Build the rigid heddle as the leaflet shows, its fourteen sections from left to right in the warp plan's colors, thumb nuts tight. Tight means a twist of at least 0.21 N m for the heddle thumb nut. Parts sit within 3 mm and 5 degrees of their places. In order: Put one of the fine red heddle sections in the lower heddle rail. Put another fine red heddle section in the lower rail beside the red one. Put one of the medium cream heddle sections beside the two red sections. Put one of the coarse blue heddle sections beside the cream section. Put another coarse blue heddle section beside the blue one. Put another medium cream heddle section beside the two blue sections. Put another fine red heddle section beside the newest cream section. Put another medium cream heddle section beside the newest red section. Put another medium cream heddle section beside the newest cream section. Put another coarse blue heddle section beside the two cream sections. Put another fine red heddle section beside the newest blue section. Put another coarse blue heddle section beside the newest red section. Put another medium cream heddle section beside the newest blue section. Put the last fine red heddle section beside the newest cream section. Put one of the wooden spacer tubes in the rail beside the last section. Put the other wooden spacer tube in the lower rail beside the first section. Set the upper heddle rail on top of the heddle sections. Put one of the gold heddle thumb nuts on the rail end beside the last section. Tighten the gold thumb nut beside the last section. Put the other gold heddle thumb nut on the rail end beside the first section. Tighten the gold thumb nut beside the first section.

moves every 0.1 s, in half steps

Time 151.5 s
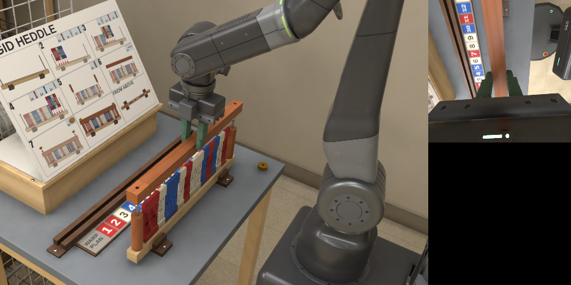C535 R502650467499600500586501449026e563531429

hold
R500500500
hold
hold
R501500498
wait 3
R502502501
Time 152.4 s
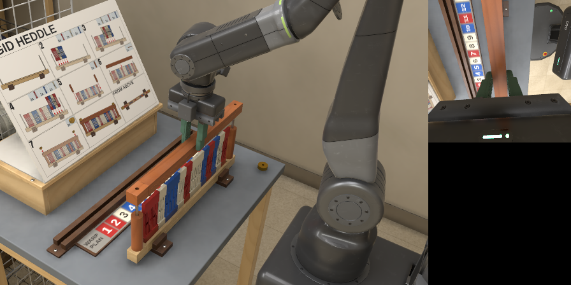C535 R502650467500600500586501449026e563531429

R502506501
R502510501501500503500
R501510498
R501508498
R500506500
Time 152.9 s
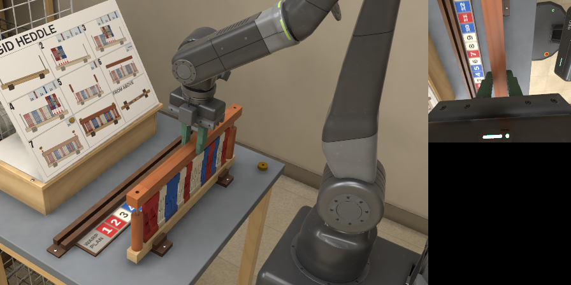C535 R502652467498600501586502449026e561532430

R502508501
R502506501
R501504503
hold
R502502496
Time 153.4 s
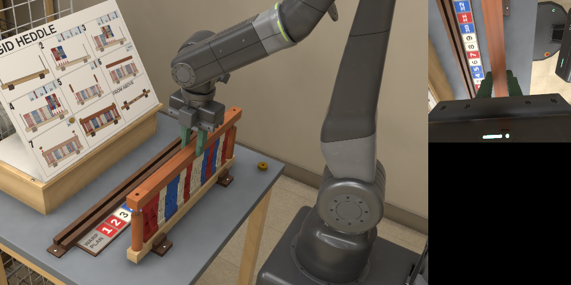C535 R502654467498600501586502449026e560532430

R501502494
R497500496
R499500502
R504500502
R506500501
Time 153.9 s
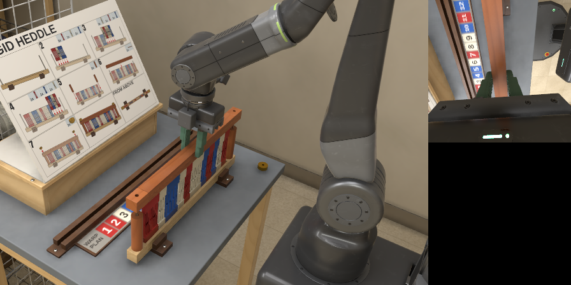C535 R502655467498600501586502449026e559532430

R503500499
R500502500
R500504500
R500504500
R501502498
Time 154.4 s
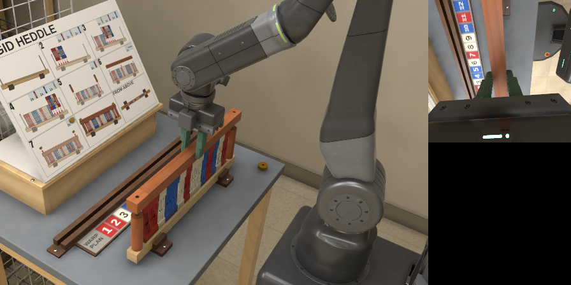C535 R502656467498600501586502449026e559532431

hold
hold
R502504501
R502510501
R500512500
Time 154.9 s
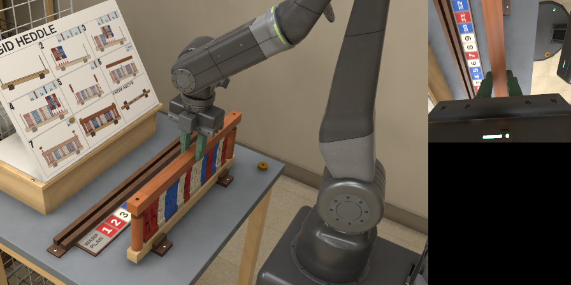C535 R502657467498600501586502449026e558532431

R501512498
R501512498
R500510500
R502508501
R502506501500500500512
